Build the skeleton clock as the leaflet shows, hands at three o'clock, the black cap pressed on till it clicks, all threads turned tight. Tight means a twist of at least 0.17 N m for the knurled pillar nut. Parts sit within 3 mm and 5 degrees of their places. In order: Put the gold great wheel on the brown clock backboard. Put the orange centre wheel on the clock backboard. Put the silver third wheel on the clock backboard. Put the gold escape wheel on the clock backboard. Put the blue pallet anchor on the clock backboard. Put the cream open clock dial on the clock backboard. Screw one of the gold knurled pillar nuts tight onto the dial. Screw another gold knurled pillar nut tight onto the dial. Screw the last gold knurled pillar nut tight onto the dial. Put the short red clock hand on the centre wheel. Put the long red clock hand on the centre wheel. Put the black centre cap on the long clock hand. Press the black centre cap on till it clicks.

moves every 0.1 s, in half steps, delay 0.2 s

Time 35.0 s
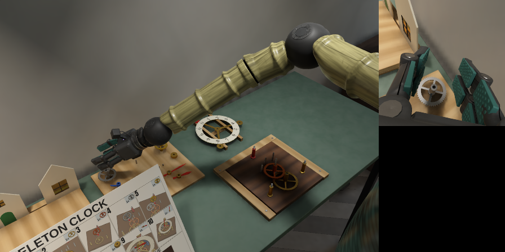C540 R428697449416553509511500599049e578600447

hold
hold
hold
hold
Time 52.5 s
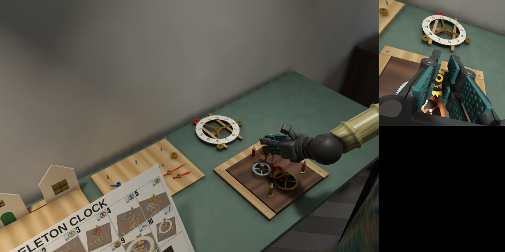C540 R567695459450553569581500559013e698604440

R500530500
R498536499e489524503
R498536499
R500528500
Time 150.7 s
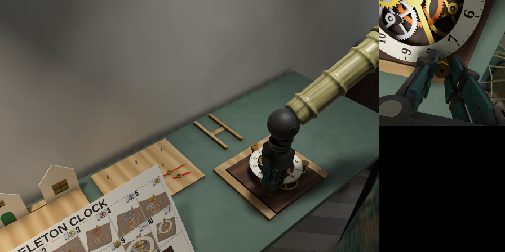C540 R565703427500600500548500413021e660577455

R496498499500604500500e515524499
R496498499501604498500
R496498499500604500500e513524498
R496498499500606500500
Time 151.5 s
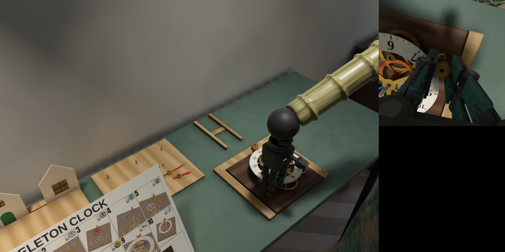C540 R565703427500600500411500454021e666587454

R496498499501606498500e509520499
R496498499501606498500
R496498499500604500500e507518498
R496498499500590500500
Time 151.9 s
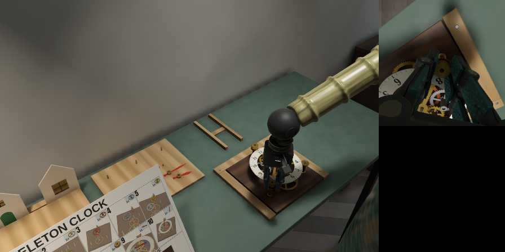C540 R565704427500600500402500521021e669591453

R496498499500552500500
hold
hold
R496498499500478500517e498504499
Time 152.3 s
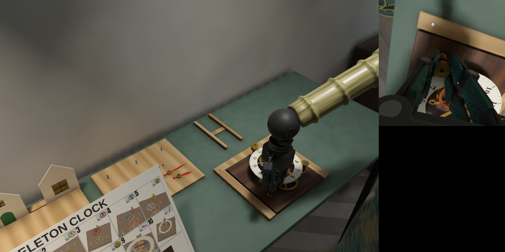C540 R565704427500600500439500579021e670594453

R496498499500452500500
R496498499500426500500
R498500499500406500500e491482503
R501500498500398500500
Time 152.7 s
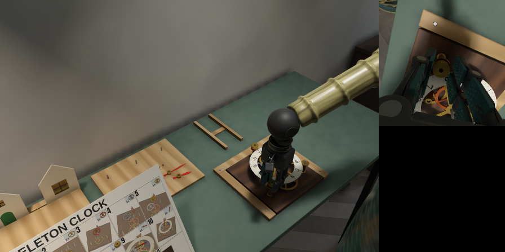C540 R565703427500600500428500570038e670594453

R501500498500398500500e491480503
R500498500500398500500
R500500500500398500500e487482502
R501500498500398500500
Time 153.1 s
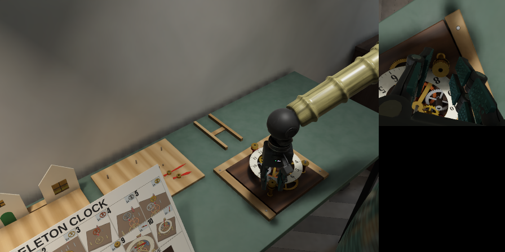C540 R565703427500600500400500503038e668589454

R501500498500396500500e487482502
R498498499500396500500
R498500499500398500500e487482502
R500498500500398500500
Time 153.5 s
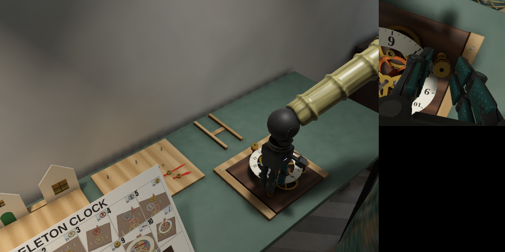C540 R565703427500600500420500439038e665585454

R501500498500400500500e485480501
R500498500500398500500e485478501
R500500500500398500500e483480501
R498500499500398500500e485480501
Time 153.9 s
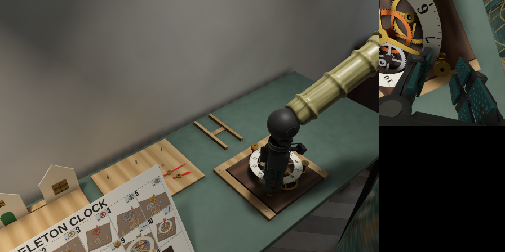C540 R565703427500600500496500400038e662580454

R500498500500398500500
R501498498500398500500e481474500
R501498498500398500500e485480499
R500500500500398500500
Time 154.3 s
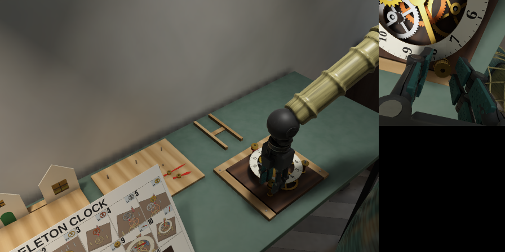C540 R565704427500600500567500426038e658575455

R500500500500398500500e479474500
R498498499500398500500e479476500
R499500497500398500500e479478500
R500498500500398500500e480476498
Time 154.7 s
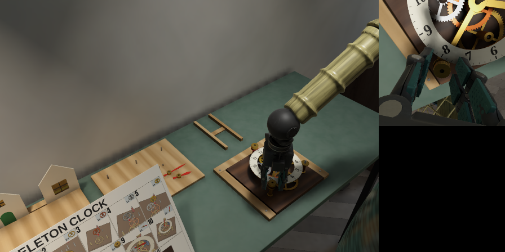C540 R565703427500600500600500494038e654570455

R500500500498398499500e480476498
R500500500498398499500
R498498499500398500500e473474498
R501498498500398500500
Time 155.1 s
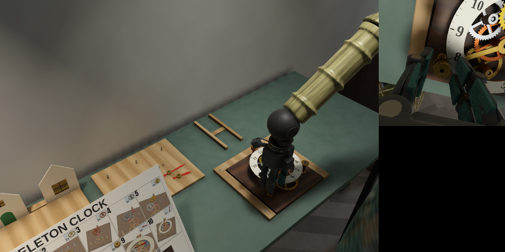C540 R565704427500600500575500566038e650565454

R500500500500402500500e480478498
R500500500500420500500
R500500500500448500476
R500498500500512500500e506504500
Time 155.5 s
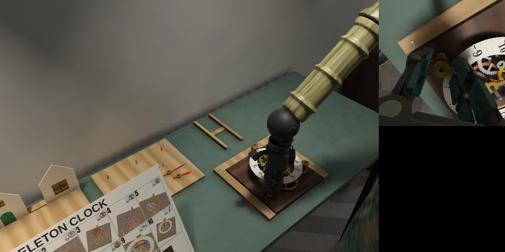C540 R565703427500600500508500600038e644559454

R499498497500572500500
R500500500500600500500e526526504
R498500499500606500500e528530505
R498500499500606500493e530530504
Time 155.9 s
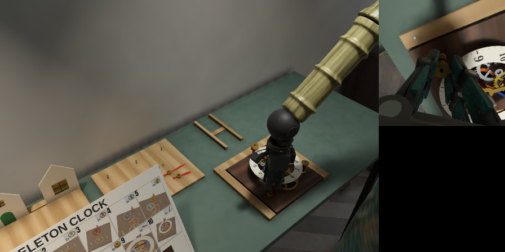C540 R565703427500600500512500599020e644559454

R498500499500606500500e527528502
R498500499500604500500e525526502
R498500499500604500500e518524502
R498500499501604498500e520526502
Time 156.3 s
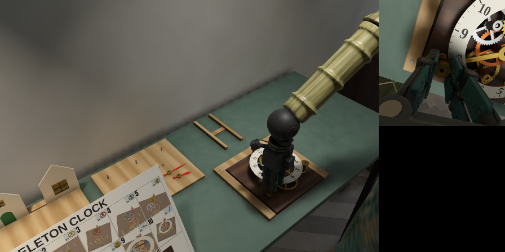C540 R565703427500600500580500560020e651566454

R498500499501604498500
R498500499500606500500e519526500
R498500499500604500500e521528500
R498500499500604500500e519528500
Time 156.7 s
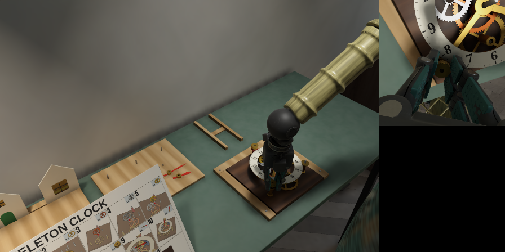C540 R565704427500600500599500485020e655571455

R498500499500606500500e517526499
R496500499501604498500e515524501
R496500499501604498500
R496500499500604500500e517524499
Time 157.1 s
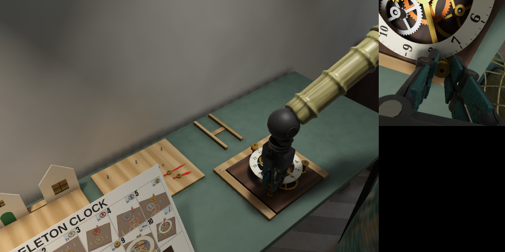C540 R565704427500600500559500419020e660576455

R496500499502604501500
R496500499502606501500e517522499
R496500499500606500500e520528498
R496500499500604500500
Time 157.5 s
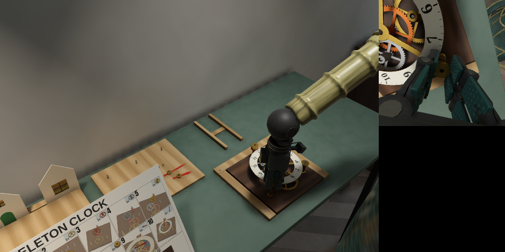C540 R565704427501600500484500401020e662581454

R496500499500604500504e513524498
R496498499502604501500
R496498499502606501500e511522497
R496500499500604500500
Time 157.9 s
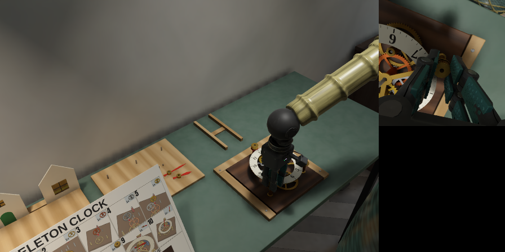C540 R565704427500600500418500443020e666586454

R496500499500604500500
R496500499500604500500e511524497
R496498499500606500500
R496498499500604500500
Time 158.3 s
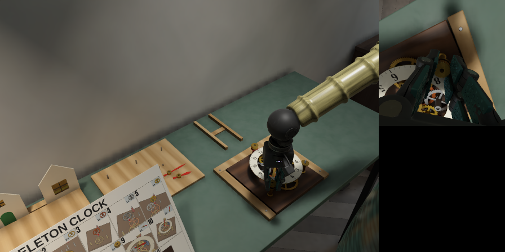C540 R565704427500600500400500509020e668590454

R496498499500576500500
R496498499500534500500e507512498
hold
hold
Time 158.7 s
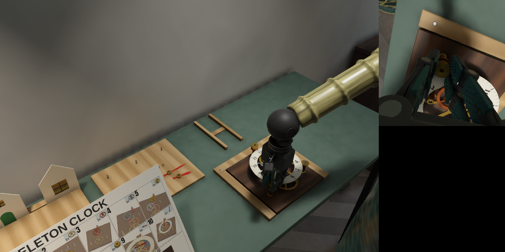C540 R565704427501600500438500579020e670594453

R496498499499496502518
R496498499499478502500
R496498499500454500500
R498500499500426500500e495490503
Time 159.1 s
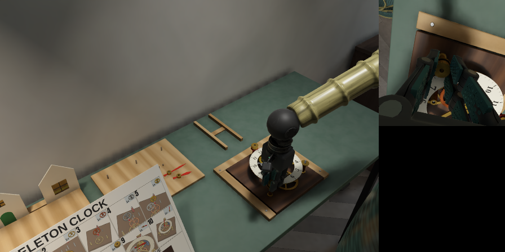C540 R565704427501600500440500580021e671595453

R500500500500406500500
R501500498500400500500
R501500498500398500500e489482503
R498500499500398500500
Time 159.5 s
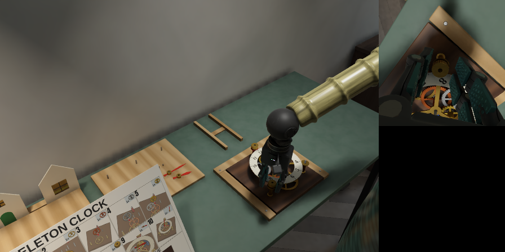C540 R564704427500600500413500549038e669592453

R500500500500398500500e487482502
R500498500500398500500
R501500498500398500500e487480502
R498498499500398500500
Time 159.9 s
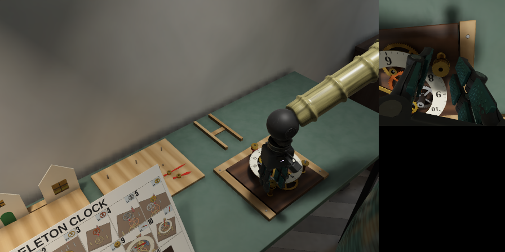C540 R564704427500600500406500465038e666588454

R499500497500398500500e487482502
R500498500500398500500
R500500500500398500500e491482501
R500498500500398500500
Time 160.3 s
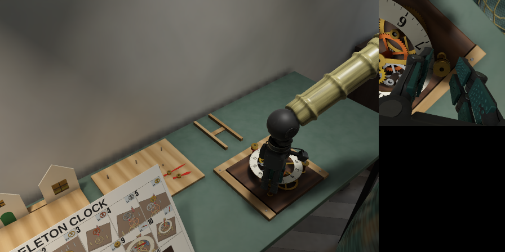C540 R564704427500600500449500414038e663583454

R501500498500398500500e485478501
R498500499500398500500
R500500500500398500500e483478501
R501498498500396500500e485480499
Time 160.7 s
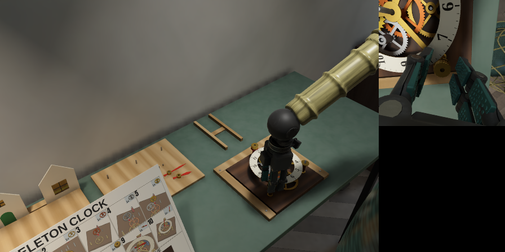C540 R565704427500600500534500406038e661578455

R501498498500398500500
R500498500500398500500e479474500
R498500499500398500500e479478500
R498500499500398500500e479476500
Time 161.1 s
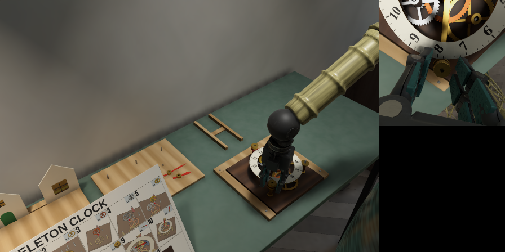C540 R565704427500600500590500457038e656573455

R500500500500398500500e484480499
R500498500500398500500
R501498498500400500500e480474498
R500498500500398500500e478476497
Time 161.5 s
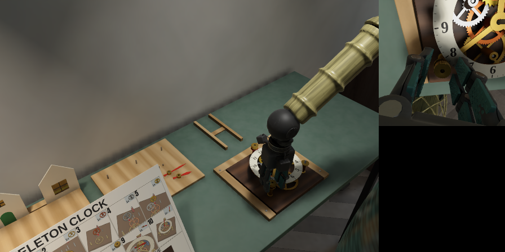C540 R565704427500600500594500533038e652568455

R498500499500398500500e475476498
R500500500500398500500e472474497
R500500500500402500500e476476496
R500498500500418500500
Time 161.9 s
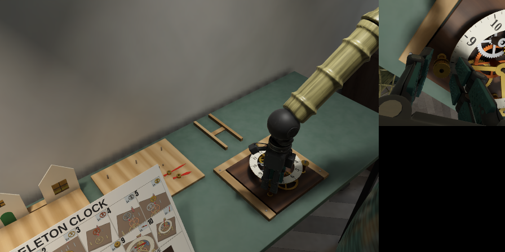C540 R565704427500600500544500590038e647562454

R499498497500448500476e486488498
R501500498501512498500
R500500500500574500500e522520503
R500500500500600500500e532530504
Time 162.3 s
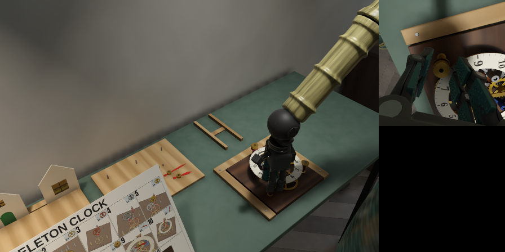C540 R564704427500600500489500599038e643558453

R500500500500606500500
R500500500500606500493e524526504
R498500499500604500504e530530504
R498500499500604500500
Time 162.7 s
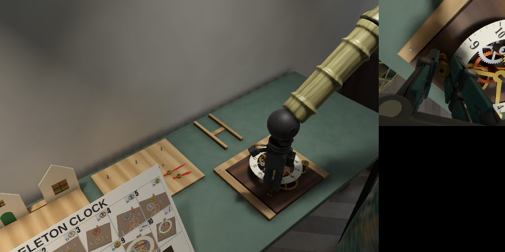C540 R565704427500600500550500586020e647562454

R498500499500604500500e518524502
R498500499500604500500e525530502
R498500499500604500500e523530501
R498500499500604500500e521526500
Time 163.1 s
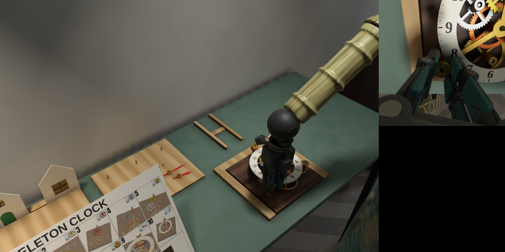C540 R565704427500600500597500525020e653568455

R498500499500604500500e519526500
R498500499501604498500
R498500499501604498500e515524501
R496500499500604500500
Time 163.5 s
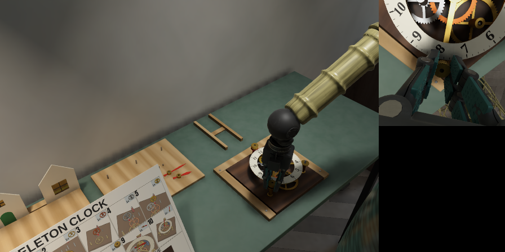C540 R565704427500600500590500457020e658574455

R496500499500604500500e519526500
R496500499500606500500
R496500499500606500500e517522499
R496500499500604500500e520528498
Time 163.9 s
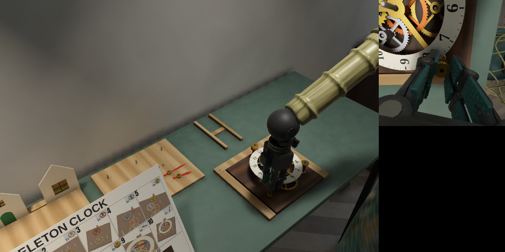C540 R565704427501600500523500403020e661579455

R496500499500604500500
R496500499502604501500e515522499
R496500499502604501500
R496500499500604500500e513524498
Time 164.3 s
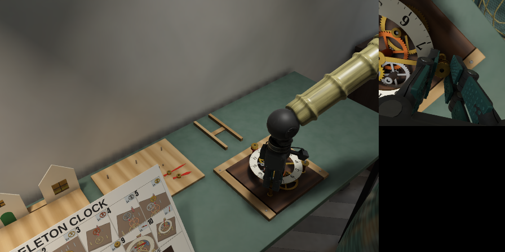C540 R565704427501600500446500416020e664584454

R496500499500604500500
R496500499500604500500e513520498
R496500499500604500500
R496500499502606501500e511522497
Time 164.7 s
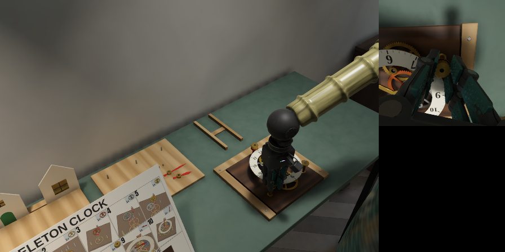C540 R565704427501600500402501479020e667589454

R496500499502604501500
R496500499500604500500
R496500499500576500500
R496500499500534500500
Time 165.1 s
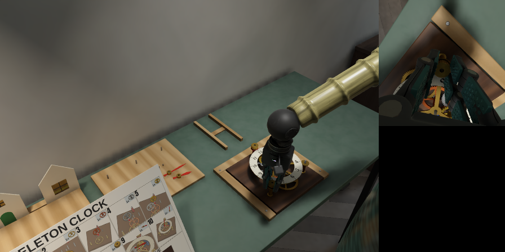C540 R565704427500600500412500547020e670593453

Re507510498
hold
R496500499500498500518
R496500499500486500500
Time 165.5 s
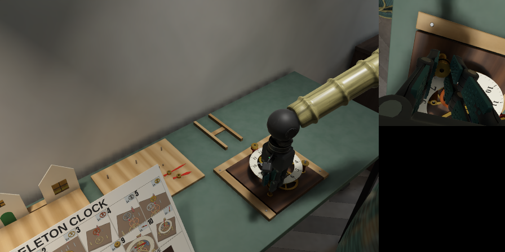C540 R565704427500600500441500581020e670594453

R496500499500464500500e502498501
R498498499500438500500
R500500500500414500500
R500500500500402500500e495484503
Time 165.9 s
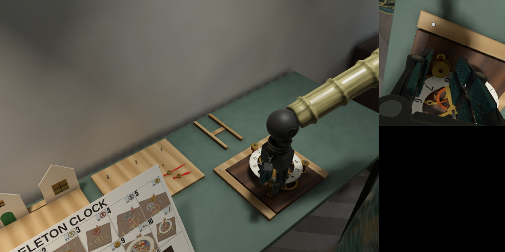C540 R564704427500600500432500573038e670595453

R499500497500398500500
R501498498500396500500
R501498498500398500500e489478503
R498500499498398499500
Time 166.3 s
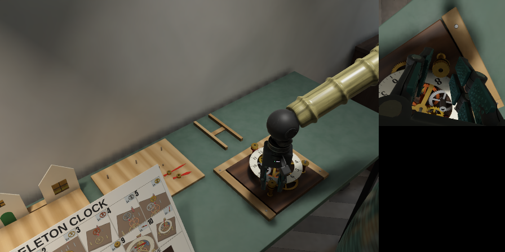C540 R565704427500600500402500521038e668591454

R500500500498398499500e489480503
R500500500500398500500e491486501
R501498498500398500500
R501498498500398500500e487478502
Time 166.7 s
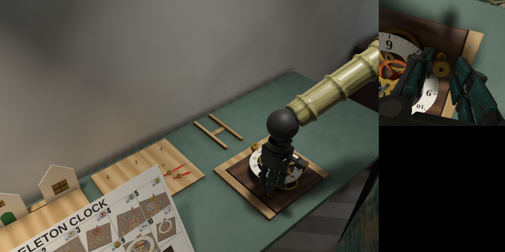C540 R565704427500600500422500437038e665586454

R498498499500398500500
R498500499500398500500e487482502
R500500500500398500500
R501500498500398500500
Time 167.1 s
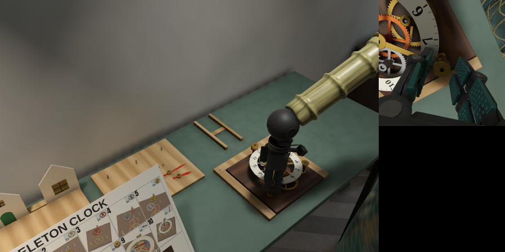C540 R565704427500600500488500401038e662581455

R498498499499398502500e487476500
R500498500500398500500
R501500498500400500500e481480500
R498500499500398500500
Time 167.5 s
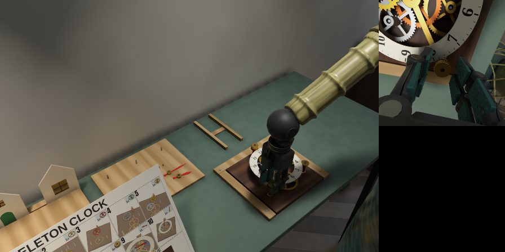C540 R564704427500600500562500421038e659576455

R500500500500398500500e481476500
R500498500500398500500e484478499
R501500498500398500500e484478499
R500500500500398500500
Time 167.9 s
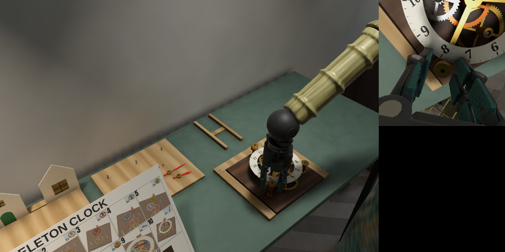C540 R564704427500600500599500487038e654571455

R500498500500398500500e475472498
R498498499500398500500e482478498
R498498499500398500500
R500500500500398500500e476476496
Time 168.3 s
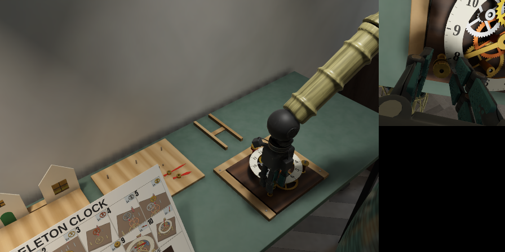C540 R565704427500600500580500560038e650565454

R500500500498398499500e480478498
R501500498498410499500
R500498500500434500478e482482496
R501500498500486500500
